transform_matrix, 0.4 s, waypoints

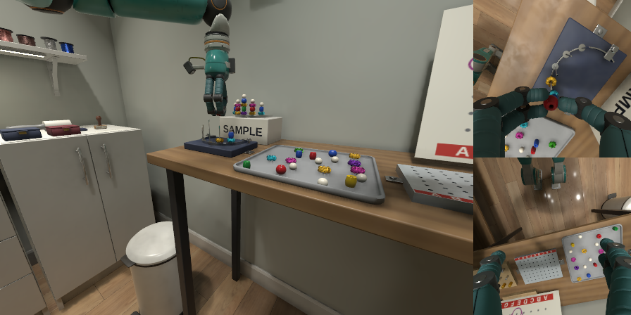R 370 41 1045, 0 0 -100, 0 100 0, 126, tips 0 -75 146, 12 74 147, -12 74 147. L 457 433 899, 1 0 -100, 80 60 1, 10, tips 0 15 130, 12 -12 130, -12 -12 130. Base. Camera 157 66 924, 67 68 -28, 71 -70 0
right matrix: -1.000 0.002 0.000 0.370 0.002 1.000 0.001 0.041 0.000 0.001 -1.000 1.045; gripper: 0.126; thumb: 0.000 -0.075 0.146; index: 0.012 0.074 0.147; middle: -0.012 0.074 0.147
left matrix: -0.596 0.803 0.011 0.457 0.803 0.597 -0.002 0.433 -0.008 0.008 -1.000 0.899; gripper: 0.010; thumb: 0.000 0.015 0.130; index: 0.012 -0.012 0.130; middle: -0.012 -0.012 0.130
base: 0.000 0.000 0.000

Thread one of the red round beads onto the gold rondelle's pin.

left matrix: -0.596 0.803 0.012 0.456 0.803 0.596 -0.001 0.433 -0.008 0.009 -1.000 0.870; gripper: 0.007; thumb: 0.000 0.013 0.130; index: 0.012 -0.011 0.130; middle: -0.012 -0.011 0.130
